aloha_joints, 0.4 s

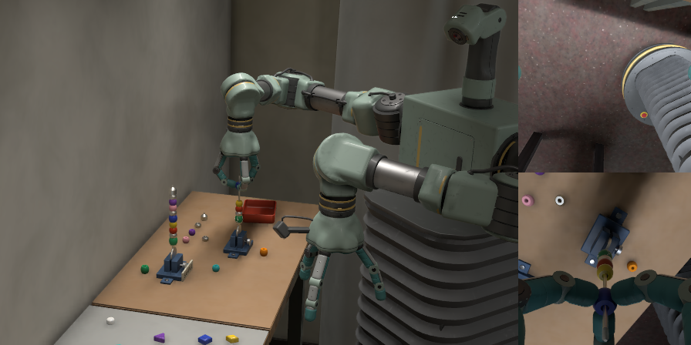R joints 70 84 -59 123 -129 124 40, 339 -431 160, 0 0 -100, -71 70 0, 13, tips 0 -14 131, 13 7 131, -13 7 131. L joints 102 36 -92 101 -117 114 -63, 495 170 202, 0 0 -100, 0 -100 0, 142, tips 0 82 147, 71 -41 147, -71 -41 147. Torso joints 331. Base. Camera 1225 1135 844, -49 -81 -34, -86 51 2
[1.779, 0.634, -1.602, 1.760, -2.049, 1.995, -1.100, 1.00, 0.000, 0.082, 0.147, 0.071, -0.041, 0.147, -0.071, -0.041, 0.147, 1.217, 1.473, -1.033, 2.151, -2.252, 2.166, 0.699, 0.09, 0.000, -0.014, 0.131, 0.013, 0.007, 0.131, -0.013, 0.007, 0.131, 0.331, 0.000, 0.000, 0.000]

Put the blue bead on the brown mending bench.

[1.779, 0.634, -1.602, 1.760, -2.049, 1.995, -1.100, 1.00, 0.000, 0.082, 0.147, 0.071, -0.041, 0.147, -0.071, -0.041, 0.147, 1.410, 1.437, -1.010, 2.084, -2.365, 2.495, 0.474, 0.00, 0.000, -0.006, 0.126, 0.000, 0.000, 0.122, 0.001, 0.000, 0.121, 0.331, 0.000, 0.000, 0.000]
